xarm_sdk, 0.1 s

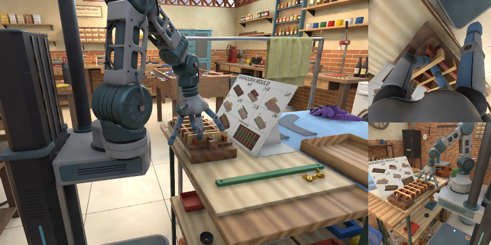R 358 26 876, 19 1 -98, -5 100 0, 5, tips 0 -11 157, 109 0 151, 0 13 157, -98 0 156. Base. Camera 123 -736 1187, 22 92 -31, 97 -23 -1
arm.set_servo_cartesian([358.0, 26.0, 876.0, 180.0, 10.7, -177.3])
arm.set_gripper_position(26)
arm.move_thumb(0.0, -11.3, 156.7)
arm.move_index(108.7, 0.0, 150.5)
arm.move_middle(0.0, 12.7, 157.0)
arm.move_ring(-97.9, 0.0, 155.8)
base.move(0.0, 0.0, 0.0)

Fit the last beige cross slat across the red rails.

arm.set_servo_cartesian([357.9, 26.0, 869.4, 180.0, 10.6, -177.3])
arm.set_gripper_position(0)
arm.move_thumb(0.0, 2.2, 148.8)
arm.move_index(108.9, 0.0, 150.3)
arm.move_middle(0.0, -9.1, 143.2)
arm.move_ring(-98.3, 0.0, 155.4)
base.move(-0.1, 0.0, 0.0)
